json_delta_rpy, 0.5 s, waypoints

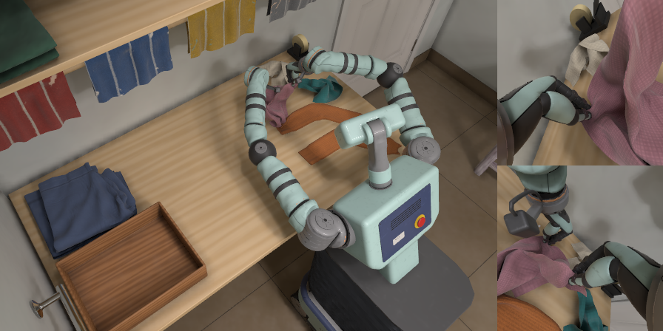R 683 -99 933, 1 0 -100, 100 -5 1, 0, tips 12 31 106, 18 41 105, 2 43 105. L 775 -23 845, 1 -1 -100, -76 66 -1, 0, tips 12 -32 105, 19 -41 105, 4 -40 105. Base. Camera -118 731 2052, 44 -35 -83, -60 -80 2

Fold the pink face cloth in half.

{"right": {"position": {"x": -4.6, "y": 4.8, "z": 23.1}, "rotation": {"roll": 0.0, "pitch": 0.1, "yaw": 5.3}, "thumb": {"thumb_x": 5.5, "thumb_y": 39.2, "thumb_z": -22.9}, "index": {"index_x": -4.0, "index_y": -23.9, "index_z": -14.5}, "middle": {"middle_x": 2.2, "middle_y": -11.9, "middle_z": -6.9}}, "left": {"position": {"x": -20.7, "y": 31.8, "z": 57.7}, "rotation": {"roll": 0.1, "pitch": -0.1, "yaw": 5.1}, "thumb": {"thumb_x": 5.0, "thumb_y": -34.8, "thumb_z": -19.9}, "index": {"index_x": -5.1, "index_y": 24.1, "index_z": -15.0}, "middle": {"middle_x": 0.0, "middle_y": 10.6, "middle_z": -6.5}}, "base": {"forward": 0.0, "left": -0.2, "turn_left": 0.0}}
